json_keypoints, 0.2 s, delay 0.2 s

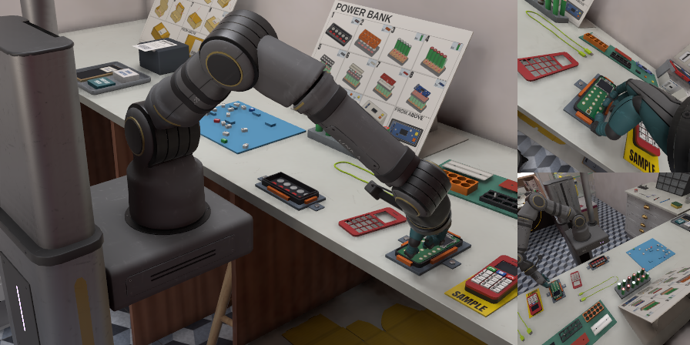R 331 -339 28, -1 27 -96, 100 2 0, 8, tips 15 25 91, 15 54 91, 5 36 62. Base. Camera -480 -923 640, 56 70 -44, 78 -63 0
{"arm": {"points": [331.6, -371.0, 143.7, 317.0, -339.4, 28.1, 344.5, -338.7, 28.0], "thumb": [14.8, 24.9, 90.8], "index": [14.7, 53.9, 91.5], "middle": [5.4, 36.2, 62.5]}, "base": [0.0, 0.0, 0.000]}

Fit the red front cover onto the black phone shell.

{"arm": {"points": [329.4, -379.3, 125.8, 314.6, -322.2, 20.4, 342.7, -321.9, 20.3], "thumb": [14.8, 24.9, 90.9], "index": [14.7, 53.9, 91.4], "middle": [5.4, 36.4, 61.9]}, "base": [0.0, -0.1, 0.000]}
